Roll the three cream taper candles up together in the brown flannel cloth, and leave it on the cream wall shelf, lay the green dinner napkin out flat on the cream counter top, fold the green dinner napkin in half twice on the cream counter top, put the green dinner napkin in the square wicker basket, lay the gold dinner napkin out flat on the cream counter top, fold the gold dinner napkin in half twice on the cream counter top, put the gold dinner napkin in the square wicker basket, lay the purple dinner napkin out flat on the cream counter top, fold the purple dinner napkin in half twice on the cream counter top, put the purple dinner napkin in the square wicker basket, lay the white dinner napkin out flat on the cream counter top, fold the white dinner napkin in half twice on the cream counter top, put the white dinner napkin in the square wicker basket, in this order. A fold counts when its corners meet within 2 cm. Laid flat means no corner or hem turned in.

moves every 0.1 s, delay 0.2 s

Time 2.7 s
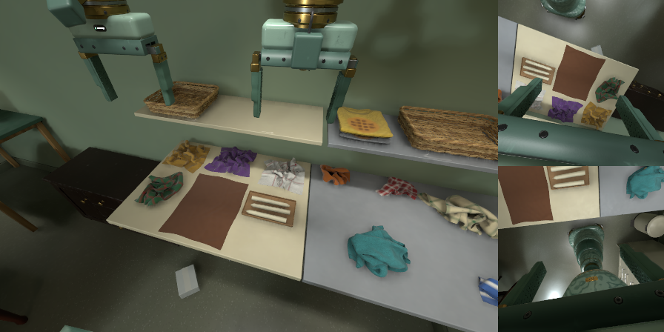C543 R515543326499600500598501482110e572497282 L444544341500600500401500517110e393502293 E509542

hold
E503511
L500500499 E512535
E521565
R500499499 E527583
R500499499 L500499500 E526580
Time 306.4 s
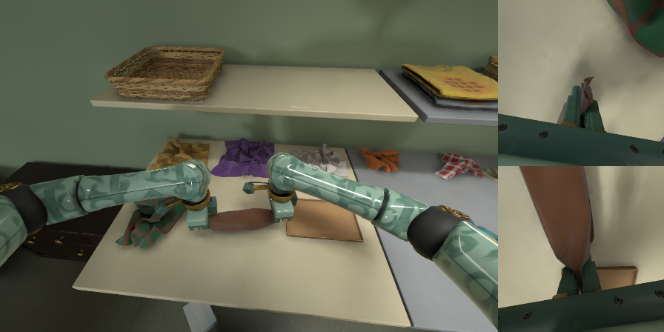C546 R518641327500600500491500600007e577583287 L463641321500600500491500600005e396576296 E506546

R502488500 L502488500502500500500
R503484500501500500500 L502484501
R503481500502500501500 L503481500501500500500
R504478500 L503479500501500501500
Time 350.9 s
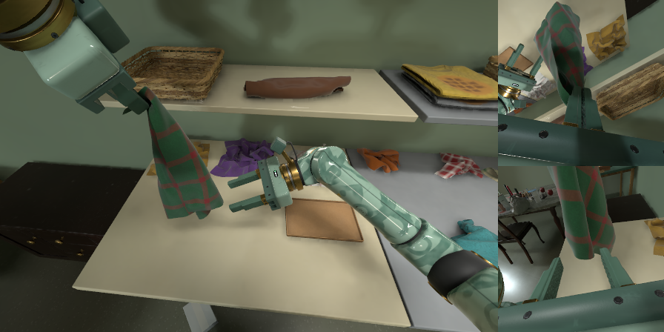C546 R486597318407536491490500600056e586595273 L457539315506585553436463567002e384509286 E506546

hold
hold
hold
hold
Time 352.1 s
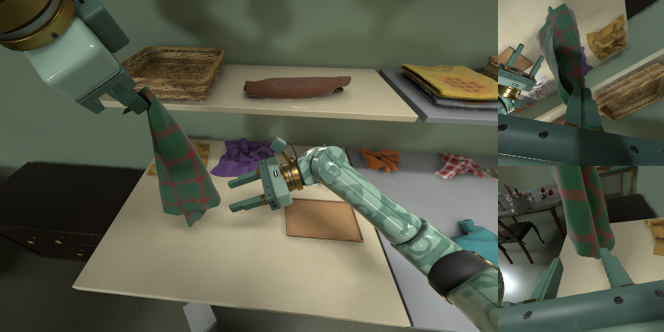C546 R486597318407536491490500600056e586595273 L457539315506585553436463567002e384509286 E506546

hold
hold
hold
hold
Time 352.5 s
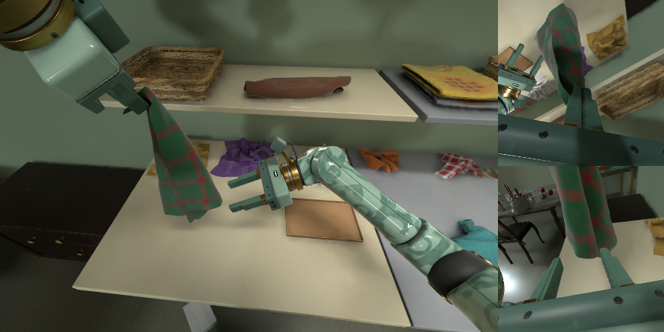C546 R486597318407536491490500600056e586595273 L457539315506585553436463567002e384509286 E506546

hold
hold
hold
hold
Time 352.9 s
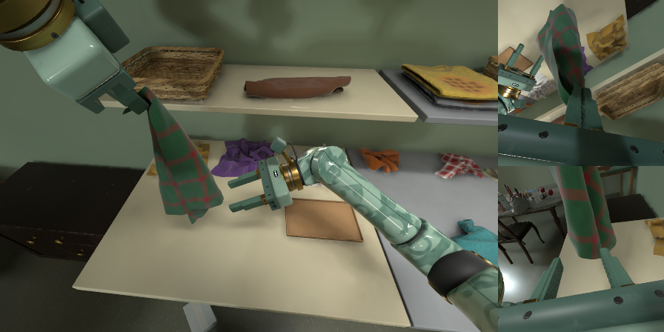C546 R486597318407536491490500600056e586595273 L457539315506585553436463567002e384509286 E506546

hold
hold
hold
hold
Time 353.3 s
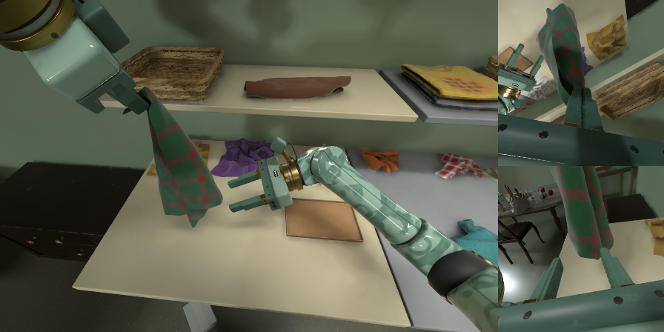C546 R486597318407536491490500600056e586595273 L457539315506585553436463567002e384509286 E506546

hold
hold
hold
hold
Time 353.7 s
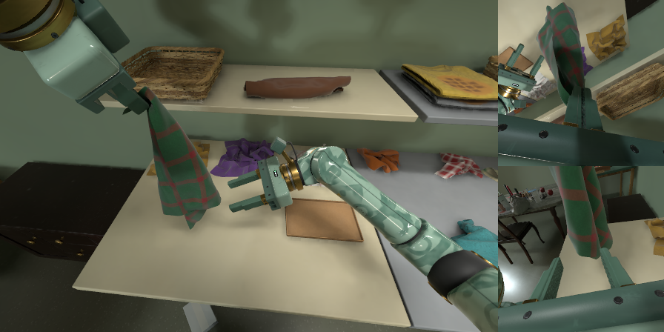C546 R486597318407536491490500600056e586595273 L457539315506585553436463567002e384509286 E506546

hold
hold
hold
hold
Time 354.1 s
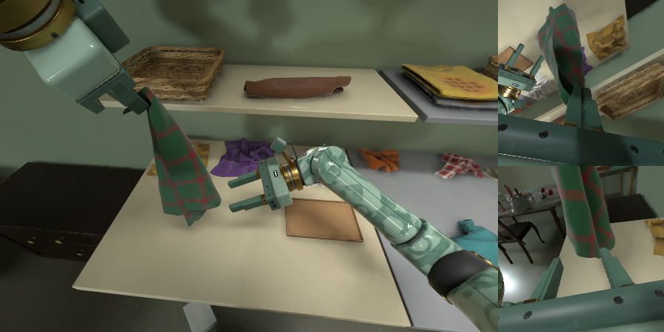C546 R486597318407536491490500600056e586595273 L457539315506585553436463567002e384509286 E506546

hold
hold
hold
hold
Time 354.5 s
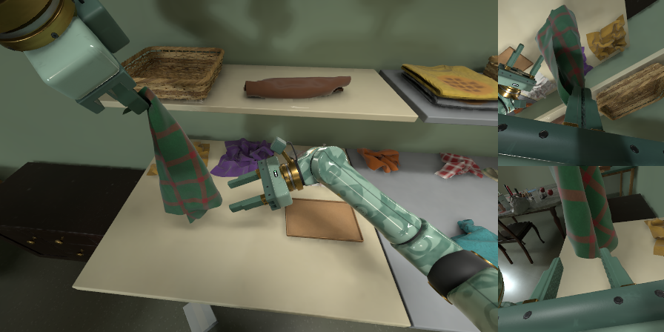C546 R486597318407536491490500600056e586595273 L457539315506585553436463567002e384509286 E506546

R499500500500500500506
R498500500
R496501500500500500508
R493502500
R491503501
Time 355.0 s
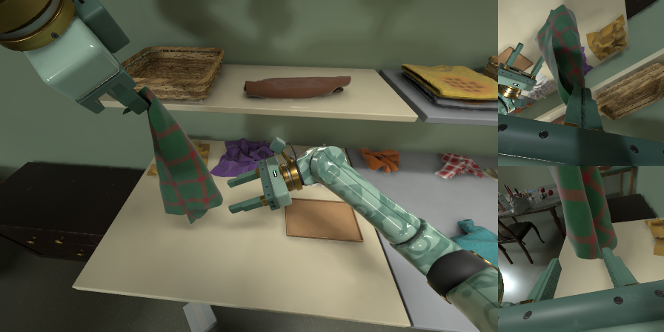C546 R486597318407536491490500599062e585595273 L457539315506585553436463567002e384509286 E506546

R491503501
R490503500
R489504498
R488504498
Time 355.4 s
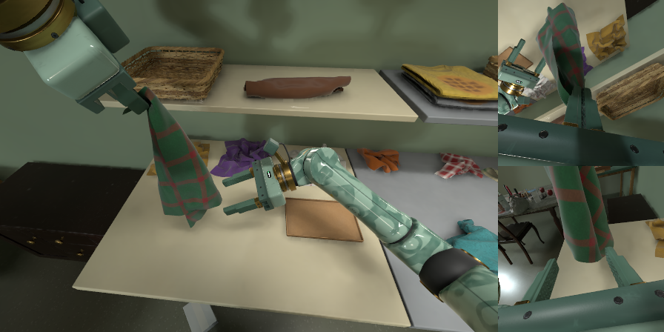C546 R482598319407536490490500599070e583596274 L457539315506585553436463567002e384509286 E506546

R489504498
R490504498
R492503498
R495501498500500500482
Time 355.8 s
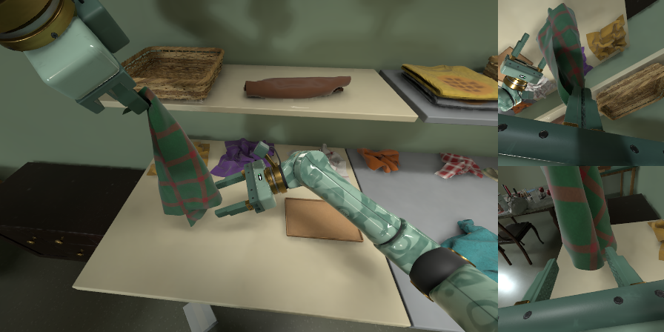C546 R477600318407536490490500599070e579597275 L457539315506585553436463567002e384509286 E506546

R498500498
hold
R500500499
R500500499501500500483
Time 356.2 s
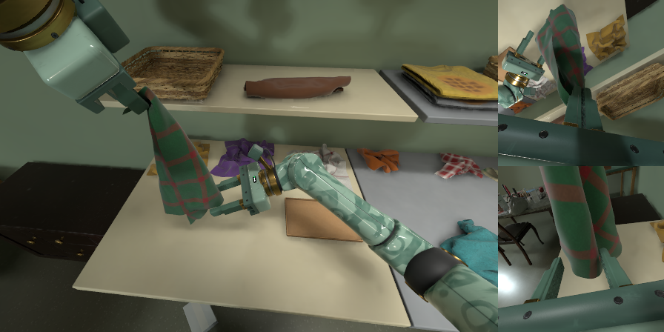C546 R475601318407536490490500599052e577598275 L457539315506585553436463567002e384509286 E506546

hold
R500499499500500500500
R500499499500500500490
R500499499500500500490
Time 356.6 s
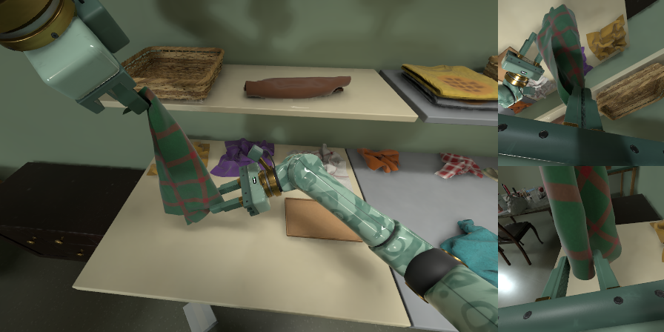C546 R475601317407536491490500599035e577598275 L457539315506585553436463567002e384509286 E506546

R500500499500500500490
R500500499500500500490
hold
hold
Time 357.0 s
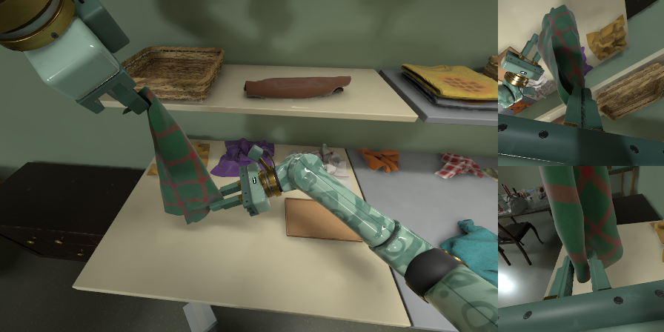C546 R475601317407536491490500599015e577598275 L457539315506585553436463567002e384509286 E506546

R500499500500500500492
R500499500500500500492
R500500499500500500495
R500500499
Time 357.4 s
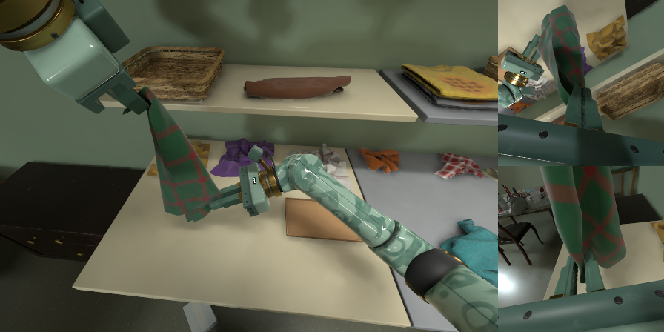C546 R475601317407536491490500599004e577598275 L457539315506585553436463567002e384509286 E506546

hold
hold
hold
hold
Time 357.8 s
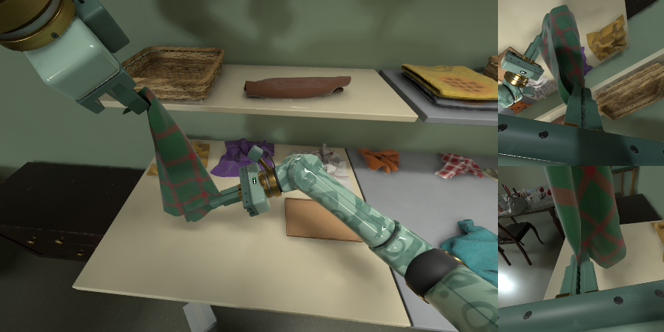C546 R475601317407536491490500599002e577598275 L457539315506585553436463567002e384509286 E506546

hold
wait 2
R501499500501501497500 L498501500
R502498501502502494500 L496502501499501501500
R504497502503502492500 L494504503
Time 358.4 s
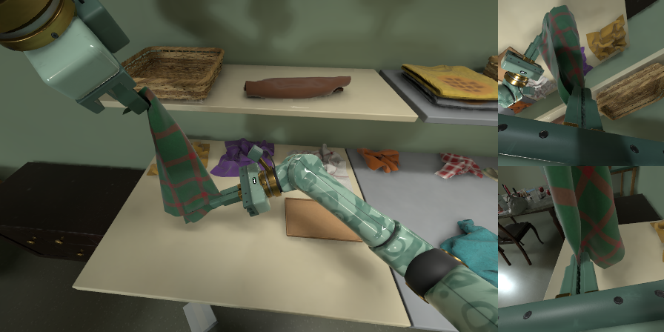C546 R475601317407536491490500599002e577598275 L457539315506585553436463567002e384509286 E506546

R505496502503502491500 L492506504499501501500
R506494502504503490500 L490509505499501501500
R507492503504503490500 L488510507499502501500
R508491503504503489500 L487511507498502501500
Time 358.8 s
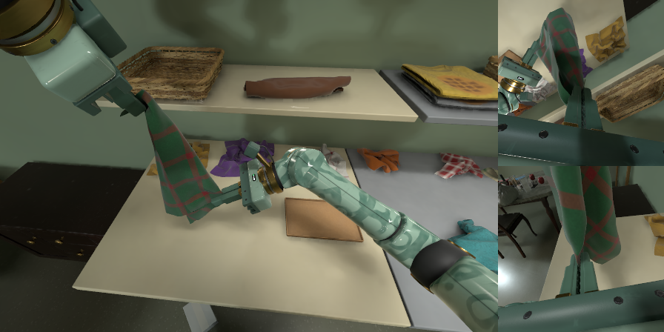C546 R476600318411546495493497600002e580594278 L454541316505586551438463569002e382511286 E506546

R508490504504503488500 L486511508498502501500
R508490504505503488500 L486512508499502502500
R507490504505503488500 L486512508499502502500
R507490504504503488500 L486512507
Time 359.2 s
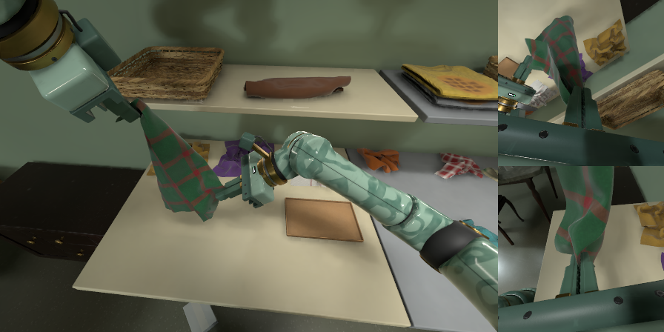C546 R479596319420560502497492600002e582586283 L449545320506587549440464571002e377518284 E506546

R507490504504503489500 L487511508499501501500
R506490505504504489500 L489511507498502501500
R506489505504505489500 L489512507498503502500
R506487505504505489500e493476512 L489513508498503502500
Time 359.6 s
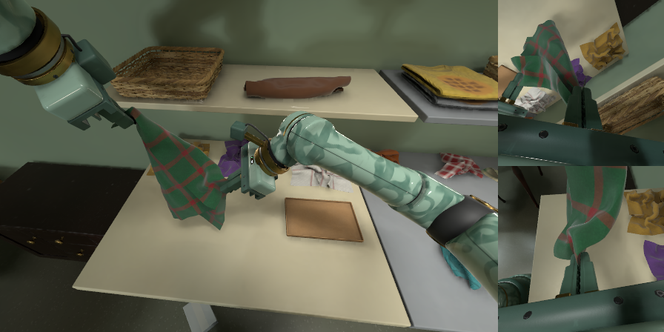C546 R483592321432572510500487599002e583576289 L443551324505588547443464573002e374524282 E506546

R506487506504505488500 L488513509499502501500
R506486507504505487500 L488513510499502501500
R506485506504505487500 L487514510498503502500
R507484506504505488500 L488515509498503502500
